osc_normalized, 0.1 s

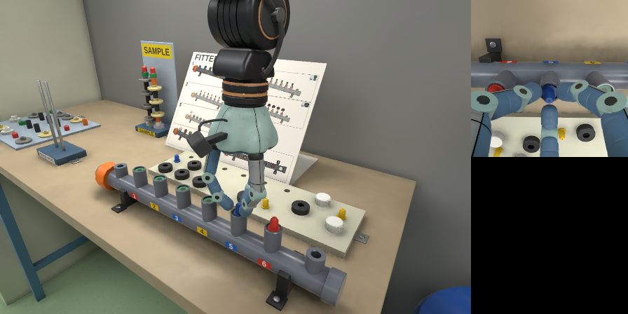R 414 -87 107, -7 -2 -100, 49 87 -5, 19, tips 0 -18 146, 15 8 146, -15 9 146. Base. Camera 118 -289 353, 73 52 -43, 58 -81 1

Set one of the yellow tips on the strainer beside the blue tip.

[0.001, 0.001, 0.032, 0.000, 0.000, 0.000, 0.72, 0.000, 0.000, 0.000, 0.000, 0.000, 0.000, 0.000, 0.000, 0.000, 0.000, 0.000, 0.000]
